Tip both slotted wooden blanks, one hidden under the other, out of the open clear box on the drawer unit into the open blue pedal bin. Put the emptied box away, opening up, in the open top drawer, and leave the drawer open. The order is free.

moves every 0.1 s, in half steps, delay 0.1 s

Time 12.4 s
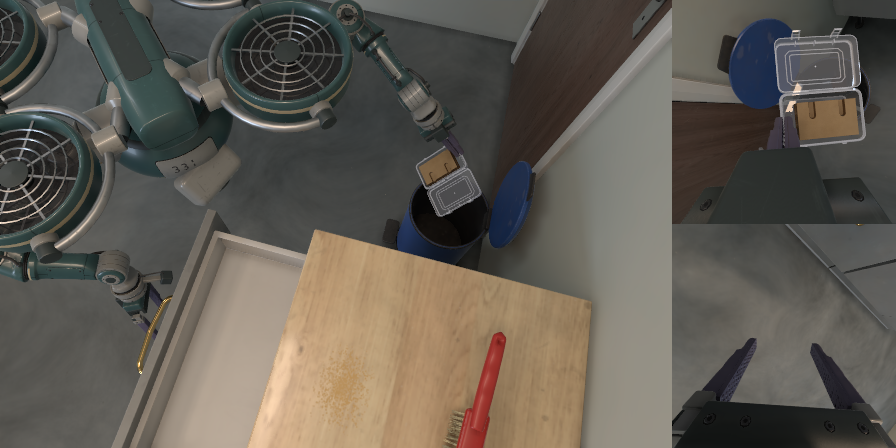C569 R389792293511594468515466407080e331715316 L579769399561577482422556473001e503704445

R501548502e500548500 L501546502e500548500
R501548502e500550500 L501548502e500548500
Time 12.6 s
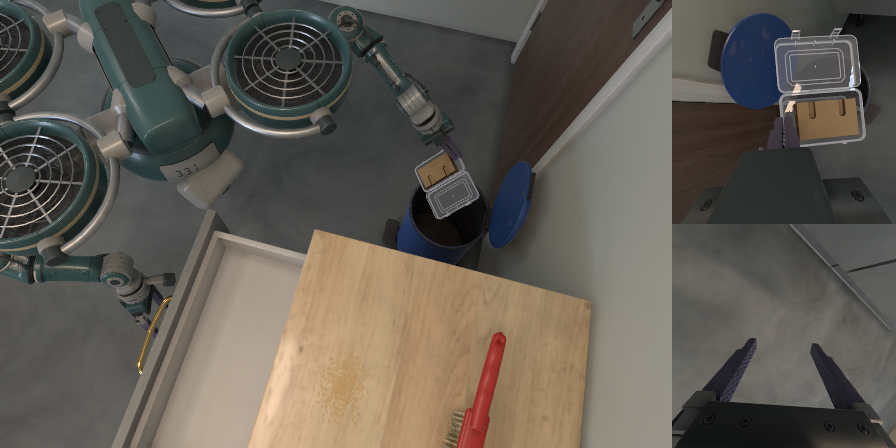C569 R389797293511594468515466407080e331719316 L579773399561577482422556473001e503709445

R500546500e500548500 L500546500e500548500
R502538499e498544501 L500538500e498546501
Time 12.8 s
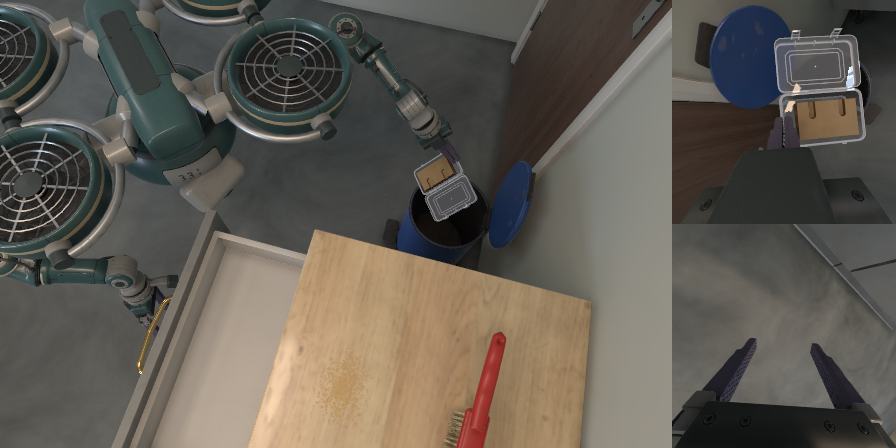C569 R389802293511594468515466407080e331725316 L579779399561577482422556473001e503714445

R502532499e498540501 L500532500e499542503
R500526500e498530501 L500524500e498532501
